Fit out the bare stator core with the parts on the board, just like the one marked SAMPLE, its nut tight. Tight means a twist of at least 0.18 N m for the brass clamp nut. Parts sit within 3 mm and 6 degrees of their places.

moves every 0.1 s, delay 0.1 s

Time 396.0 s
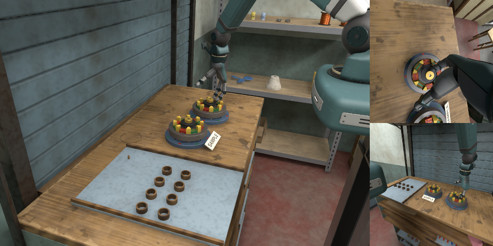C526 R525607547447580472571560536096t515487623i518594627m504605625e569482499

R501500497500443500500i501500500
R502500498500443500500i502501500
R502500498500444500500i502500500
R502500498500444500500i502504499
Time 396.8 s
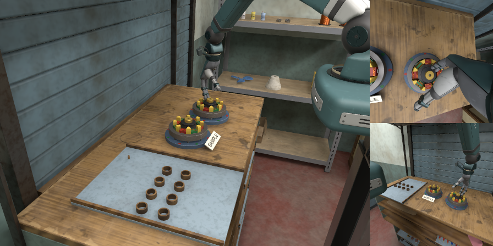C526 R530607545533580450456560567096t515487623i521604625m504606625e568488502

R503500501500444500500
R502500501500443500500
R501500502500443500500
R501500502500444500500
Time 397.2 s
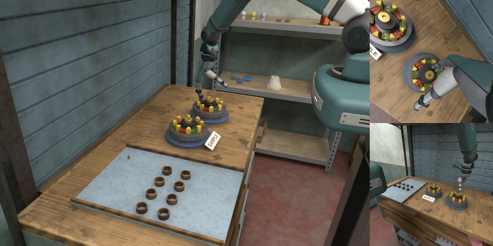C526 R532607547560580491421560512096t515487623i521606624m504606625e565489501

R501500502500444500500
R501500502500443500500
R500499503500443500500
R499500503500444500500
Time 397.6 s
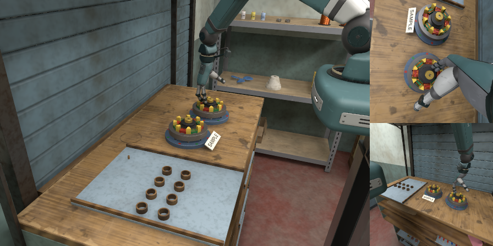C526 R532607550546580538438560450096t515487623i521606624m504606625e564487499

R498500503500444500500
R498500502500443500500
R498499501500443500500
R498500501500456500500
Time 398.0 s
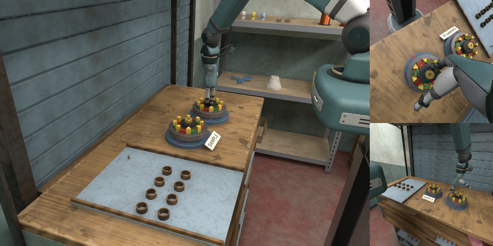C526 R529607551503580560496560420096t515487623i521606624m504606625e565484497

R499500501500478500500
R499500504
R497500511
R497500512
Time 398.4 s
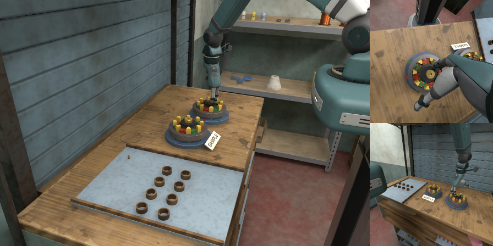C526 R528607552485580558520560423096t515487623i521606624m504606625e565483497

R499500507
R502500503501513500500
R506501502501535501500i500497501
R508501501501551500500i500496501m501496501
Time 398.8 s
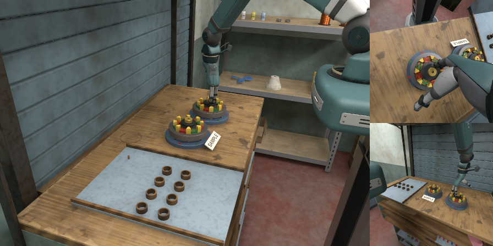C526 R529607555493580560509560421096t515487623i522608623m504609624e565485498

R508500499500556500500
R508500497500557500500i499497501m500495501
R507500495501558501500
R506500493501559501500i498497501m500494502
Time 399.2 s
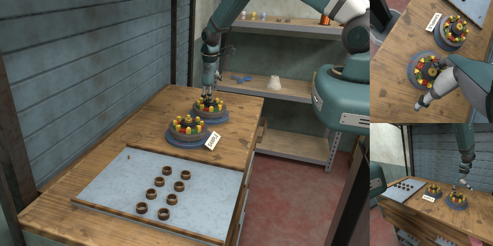C526 R534607553539580546449560438096t515487623i522607624m505609624e565487499

R504500492500558500500m499493502
R502501492500558500500i498496501
R501501492500558500500i498495501m499492502
R500500491500558500500i498494501
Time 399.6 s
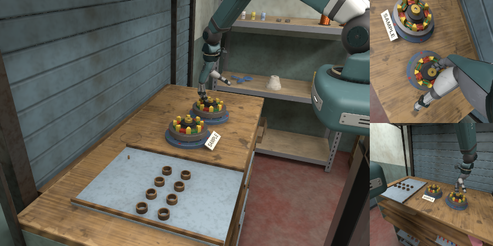C526 R535607547560580502420560497096t515487623i522606624m504607625e566487500

R498500491500558500500i498493502
R496500492500558500500i498492502
R495500493500558500500i498490502
R494500494500558500500i498490502m500494500
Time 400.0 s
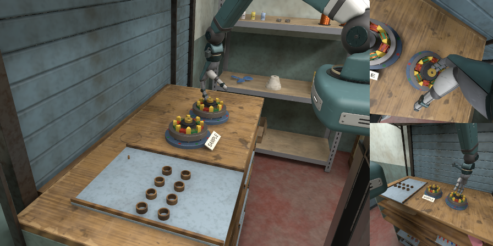C526 R533607543542580457444560557096t515487623i521604624m504606626e568486501

R493500495500558500500i498489503
R493500496499558500500i498488503
R493500498499558499500i498488503
R493500500499558499500
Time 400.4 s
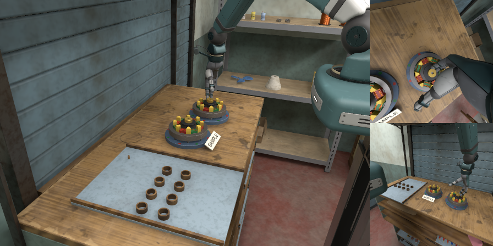C526 R527607542496580440505560580096t515487623i521601625m504606625e568484500

R493500501499558500500m501495500
R494500502499558500500
R494500503499558499500
R496500504499558499500m500495501
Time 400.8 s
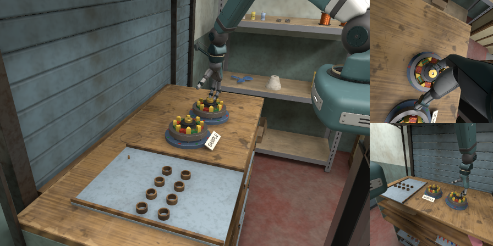C526 R523607545452580463562560550096t515487623i522599626m505607625e568483499

R497500505499558500500i497491501m499494502
R498500505500558500500
R499500506500558500500i497492501
R498500504500546500500m498493502
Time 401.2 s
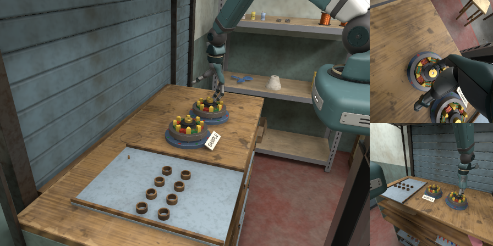C526 R523607550440580510579561487096t515487623i522600626m505608625e567483498

R497500502500524500500i496490502
Rm498493502
hold
hold
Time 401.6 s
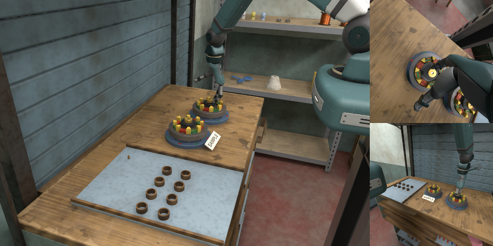C526 R524607552447580527571560464096t515487623i521601625m503606626e567483498

Rm500494501
hold
hold
R499500499
R506500495m501495500
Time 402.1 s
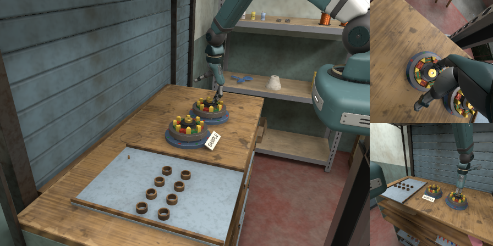C526 R524607552447580527572560463096t515487623i521601625m503606626e567483498

R506500494501485501500
R502500495500462500500m501501499
R499500497500448500500i498496500m500505499
R498500498500444500500i500498500
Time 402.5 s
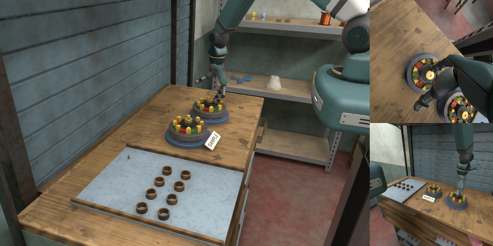C526 R525607549441580513578560483095t515487623i519594627m504601626e568481498

R499500498500443500500i500499500
R499500497500443500500m500502500
R500500497500444500500i501499500m500501500
R501500497500444500500
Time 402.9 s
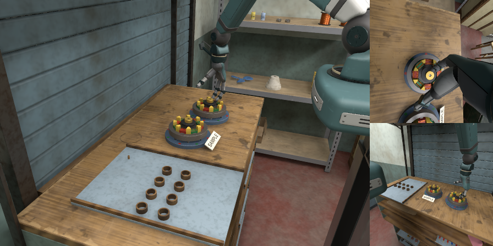C526 R525607546451580465565560547096t515487623i518594627m504606625e569483500

R502500498500443500500i502500500
R502500498500443500500i502499501
R502500498500444500500i502504500
R502500498500443500500i501509498
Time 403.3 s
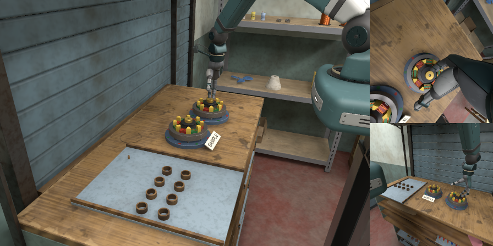C526 R528608545494580440509560579096t515487623i520594627m504606625e569486502

R503500499500444500500i501510497
R503500500500444500500i500508498
R503499501500443500500
R503500501500443500500i500502500
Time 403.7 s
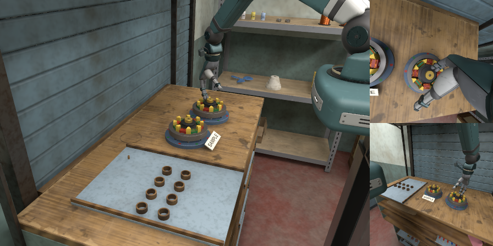C526 R530608545540580455447560560096t515487623i521604624m504606625e567488502

R502500502500443500500
R502500502500443500500
R501500502500444500500
R501500502500444500500
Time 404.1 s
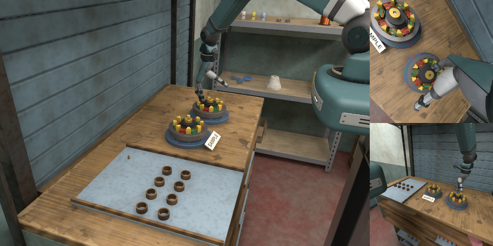C526 R532608547560580500420560500096t515487623i521605625m504606625e565488500

R500500503500443500500
R499499503500443500500
R499500502500444500500
R499500502500444500500
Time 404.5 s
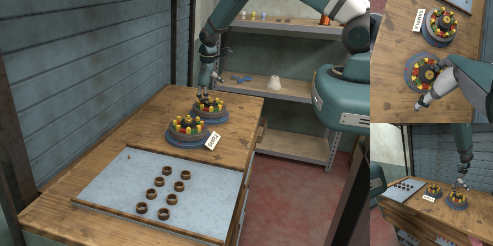C526 R531607550540580545446560441096t515487623i521604625m504606625e564486498

R498500502500444500500
R498500502500444500500
R498500501500460500500
R499499501500482500500
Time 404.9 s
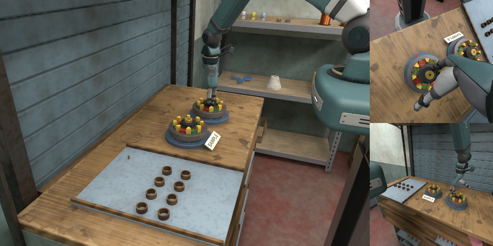C526 R529608551494580560507560421096t515487623i521604625m504607625e565483497

R499500506
R497500513
R497500513
Rm501492502
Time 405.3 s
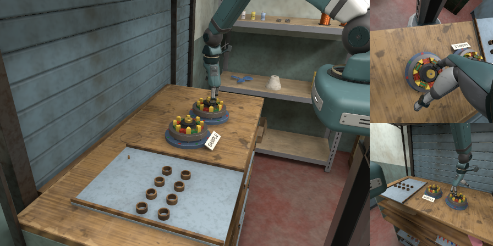C526 R528607553485580558520560423096t515487623i521604625m503613624e565484498

R502501505501517501500m501488503
R506501504501540501500m502486504
R508501502501554501500m502484504
R508501501502558501500m501482504
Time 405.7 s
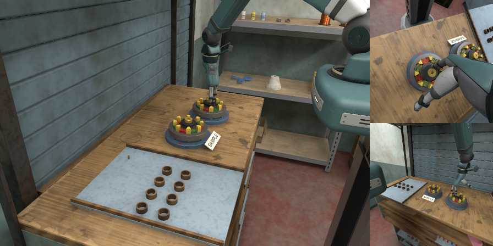C526 R530607554501581559500559419096t515487623i521605624m503616623e565485498

R508502499502558501500m501480504
R508502497501558501500i500502499m500478504
R507502496501558501500m500476504
R506502494501558500500m500475504
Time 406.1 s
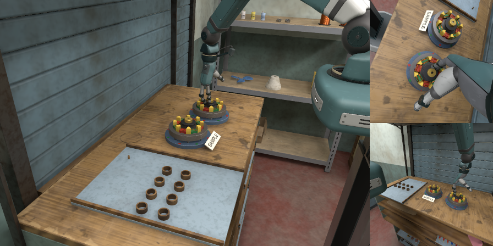C526 R534607551545580540441560447096t515487623i522605624m504615623e565487499

R506502492500558500500m501474504
R505502491499558500500i499503499m502474503
R503501490499558500500m503474502
R501501488498557499500i499504499m504474502
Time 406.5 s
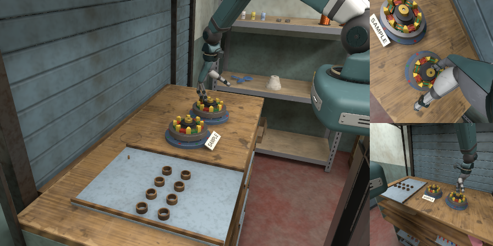C526 R534607547559580494420559510096t515487623i521604625m501611625e567487500

R499501488498558499500i500501499m505474501
R497502488498557499500i500499500
R495502489498557499500m505474501
R492502490497557499500m505474501
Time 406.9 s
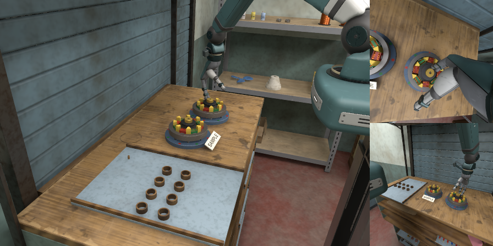C526 R532607543533581452453558566096t515488623i521604625m502608625e568485501

R491502491497557499500
R492502493497557499500m503473501
R493502495497557499500m501472502
R493502497497557499500m500470502
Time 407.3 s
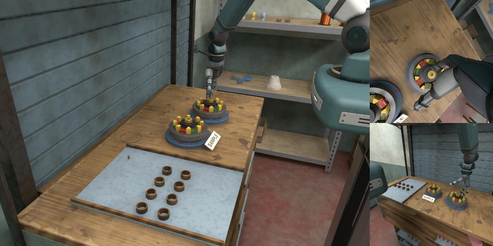C526 R526607543486581443516559579096t515487623i521601626m508610624e569483500

R492502499497558499500
R491503501498558499500m499468502
R491503502499558499500m497467501
R492502504499557499500m496466501
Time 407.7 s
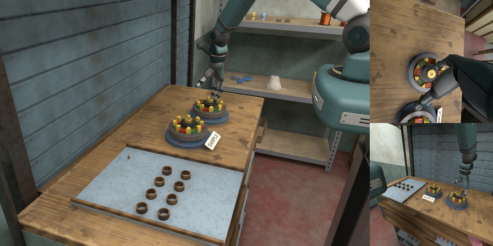C526 R523607546447580471569560540096t515487623i521601626m509611624e569482499

R493502506500557500500m495465501
R494501508501557500500i500505498m497464501
R494500509502542501500m499465500
R494500509502519502500m503467500
